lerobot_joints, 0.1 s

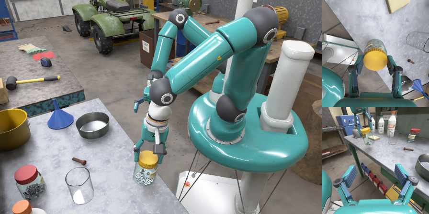R joints -19 50 120 98 56 14, 386 173 91, -8 98 -21, 100 8 0, 96. L joints 38 -8 124 -19 42 -102, 306 454 126, 18 9 -98, 94 27 20, 59. Torso joints 540. Camera 159 933 657, 18 -81 -56, -98 -22 0
{"right_j1.pos": -19.4, "right_j2.pos": 49.8, "right_j3.pos": 120.1, "right_j4.pos": 97.9, "right_j5.pos": 56.1, "right_j6.pos": 13.6, "right_grip.pos": 100, "left_j1.pos": 38.3, "left_j2.pos": -8.2, "left_j3.pos": 123.6, "left_j4.pos": -19.2, "left_j5.pos": 42.0, "left_j6.pos": -102.4, "left_grip.pos": 62, "t1.pos": 540.0}

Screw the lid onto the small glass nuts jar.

{"right_j1.pos": -19.5, "right_j2.pos": 49.8, "right_j3.pos": 120.2, "right_j4.pos": 97.9, "right_j5.pos": 56.1, "right_j6.pos": 13.6, "right_grip.pos": 100, "left_j1.pos": 41.9, "left_j2.pos": -0.6, "left_j3.pos": 111.9, "left_j4.pos": -17.9, "left_j5.pos": 53.2, "left_j6.pos": -101.1, "left_grip.pos": 52, "t1.pos": 540.0}
